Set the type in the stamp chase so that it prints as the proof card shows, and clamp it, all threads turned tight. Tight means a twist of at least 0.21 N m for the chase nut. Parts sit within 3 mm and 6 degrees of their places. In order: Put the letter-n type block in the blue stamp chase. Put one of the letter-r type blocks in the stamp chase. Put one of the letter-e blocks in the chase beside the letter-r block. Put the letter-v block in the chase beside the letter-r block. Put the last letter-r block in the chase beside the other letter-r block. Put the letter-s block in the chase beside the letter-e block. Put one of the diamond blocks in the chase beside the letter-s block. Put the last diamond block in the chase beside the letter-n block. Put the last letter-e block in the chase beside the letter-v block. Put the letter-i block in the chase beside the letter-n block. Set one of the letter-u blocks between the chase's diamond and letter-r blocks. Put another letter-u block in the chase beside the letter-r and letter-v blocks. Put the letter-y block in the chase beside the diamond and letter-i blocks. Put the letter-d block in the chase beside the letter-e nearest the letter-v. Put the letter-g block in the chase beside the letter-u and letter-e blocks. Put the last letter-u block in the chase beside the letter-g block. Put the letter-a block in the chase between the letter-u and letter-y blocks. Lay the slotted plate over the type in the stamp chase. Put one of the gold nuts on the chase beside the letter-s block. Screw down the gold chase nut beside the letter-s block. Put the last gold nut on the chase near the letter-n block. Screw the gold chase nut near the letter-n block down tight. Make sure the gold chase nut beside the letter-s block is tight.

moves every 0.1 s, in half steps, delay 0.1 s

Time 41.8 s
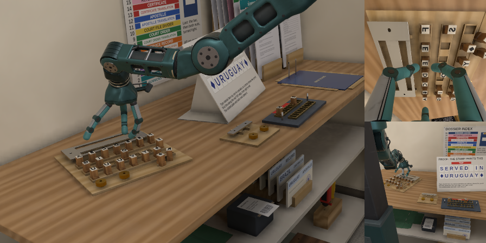C520 R450606550496600497507497400090t500477652i520512653m402557635e516546513

R503528501
R501528502
R500526500
R500520500
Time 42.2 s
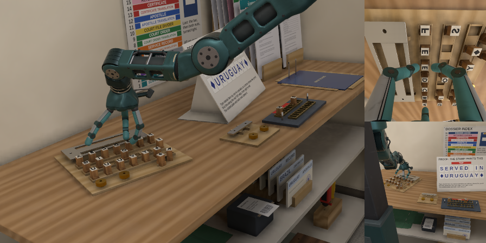C520 R450611550496600496508497400090t500477652i520512653m402557635e516546513

R500512500
hold
hold
hold
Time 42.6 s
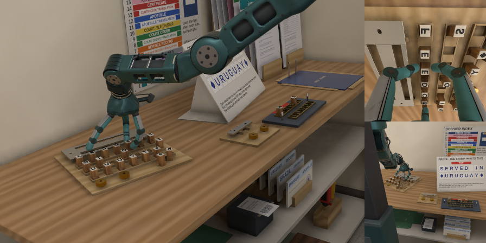C520 R450614550496600497507497400090t500477652i520512653m402557635e515545513

Rt500505500i496498500
Rt500507499i493496497
Rt500508499i493496497
Rt500508498i493496497
Rt500508498i493496497
